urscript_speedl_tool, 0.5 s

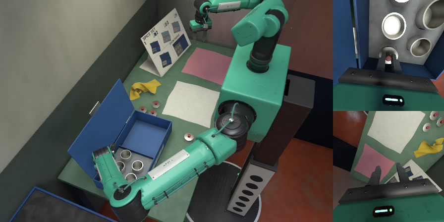R 177 914 1231, 0 100 -1, -95 0 -31, 44. L -274 1201 543, 0 100 -1, 93 -1 -37, 16. Base. Camera 2135, -1 78 62, 100 1 0

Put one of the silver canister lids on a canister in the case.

speedl(in_tool([0.000, -0.001, 0.000, 0.00, 0.00, 0.00]), a=5) # right
rq_move(153) # right
speedl(in_tool([0.001, 0.000, 0.013, 0.00, 0.00, 0.00]), a=5) # left
rq_move(231) # left
set_base([0.000, 0.000, 0.000])
